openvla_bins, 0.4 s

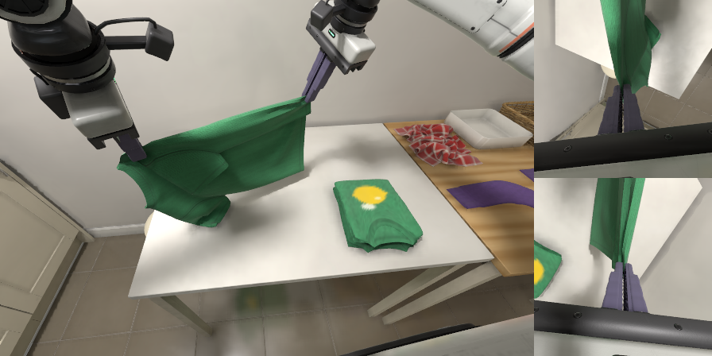R 102 -201 518, -20 40 89, -50 -83 25, 3. L -230 -47 376, -21 40 90, 49 83 -25, 4. Base. Head -12 47. Camera 537, 0 -68 -73

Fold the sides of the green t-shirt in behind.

116 129 159 136 124 133 2 116 129 158 137 125 132 0 128 128 128 128 128
